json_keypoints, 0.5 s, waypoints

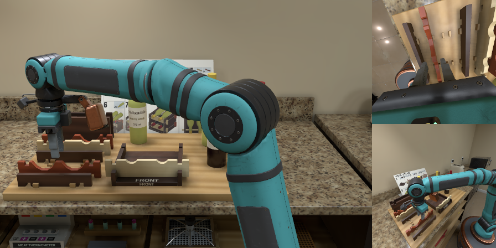R 561 511 999, 0 -1 -100, 98 -18 0, 32. Camera -463 342 1450, 92 -17 -36, -19 -98 0
{"arm": {"points": [561.1, 512.2, 1119.2, 535.3, 516.2, 999.2, 586.7, 506.6, 999.2]}}

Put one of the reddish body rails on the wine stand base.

{"arm": {"points": [561.5, 511.1, 1067.4, 535.8, 515.4, 947.4, 587.3, 505.8, 947.5]}}
